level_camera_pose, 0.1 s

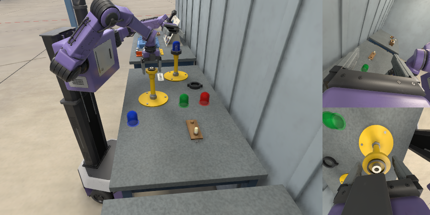R -71 455 1082, 0 100 0, -95 0 -32, 90. L 80 270 1188, 32 20 -93, -91 -22 -36, 94. Base. Camera 1418, -2 56 83, 100 3 0
R482614521500600500405500468090 L520568547532520407409478464094 B500500500

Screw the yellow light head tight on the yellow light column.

R482614521500600500437500422090
